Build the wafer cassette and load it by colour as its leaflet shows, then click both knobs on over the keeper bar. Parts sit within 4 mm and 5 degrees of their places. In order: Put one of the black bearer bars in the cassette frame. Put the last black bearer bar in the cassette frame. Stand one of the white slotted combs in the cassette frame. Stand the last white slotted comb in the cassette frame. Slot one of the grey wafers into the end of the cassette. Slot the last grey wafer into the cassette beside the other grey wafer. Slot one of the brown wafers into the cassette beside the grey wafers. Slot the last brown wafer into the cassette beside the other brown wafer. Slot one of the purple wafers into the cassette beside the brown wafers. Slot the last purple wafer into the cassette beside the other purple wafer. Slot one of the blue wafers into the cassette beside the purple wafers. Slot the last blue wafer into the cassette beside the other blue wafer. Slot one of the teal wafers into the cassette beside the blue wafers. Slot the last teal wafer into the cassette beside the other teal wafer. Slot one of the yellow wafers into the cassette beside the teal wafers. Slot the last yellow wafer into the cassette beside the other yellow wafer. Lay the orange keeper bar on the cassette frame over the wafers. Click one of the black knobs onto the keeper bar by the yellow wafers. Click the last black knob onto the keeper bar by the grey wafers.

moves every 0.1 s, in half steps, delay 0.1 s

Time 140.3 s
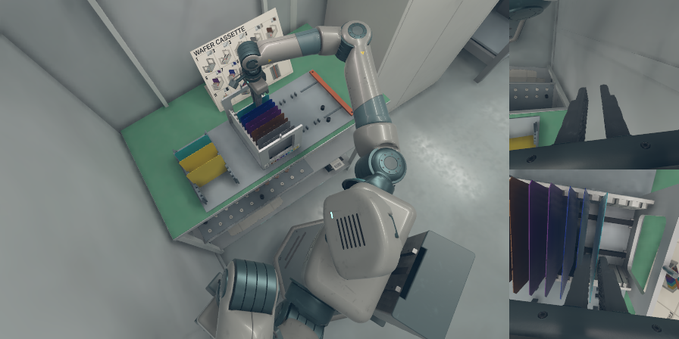C567 R476729415500600500446500584012e561668427 L459659234460590482446461426020e482596161

R501498498
hold
hold
hold
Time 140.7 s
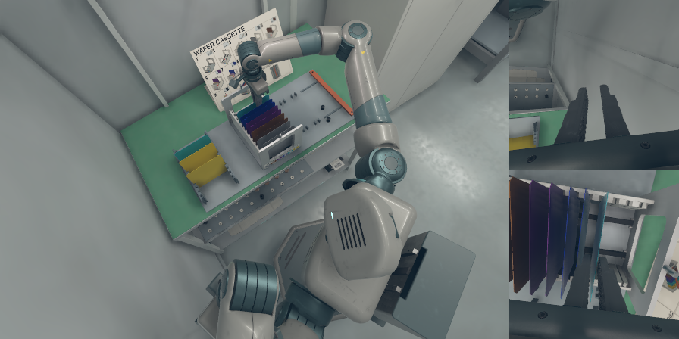C567 R476728415500600500447500584012e561668427 L459659234460590482446461426020e482596161

R503480499
R501458498
R501424498
R496398494
R476390482
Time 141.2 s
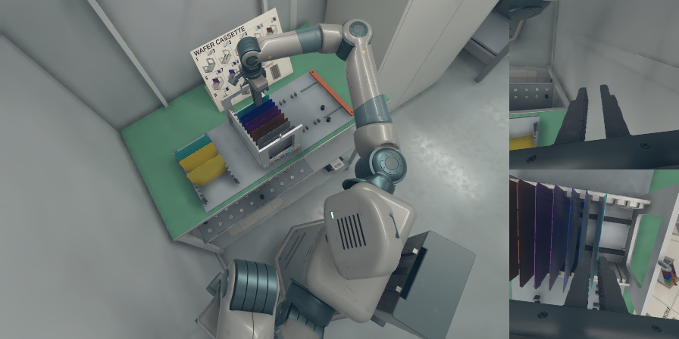C567 R477723415499600500447500585012e560666426 L459659234460590482446461426020e482596161

R452400466e437444482
R424430450
R404462440
R394488432
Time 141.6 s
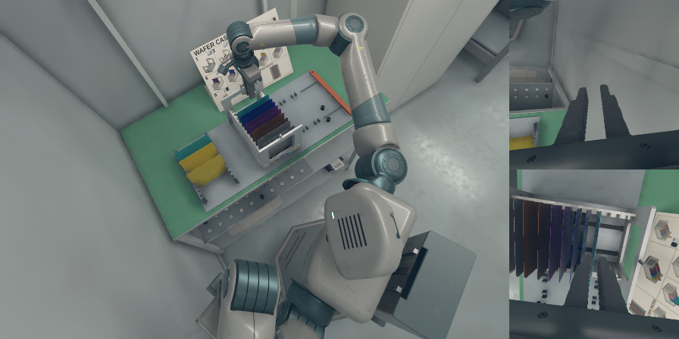C567 R470706411499600500447500585012e552657424 L459659234459590482446461426020e482595161

R391504429
R392516430
R394526432
R396536433e393504455
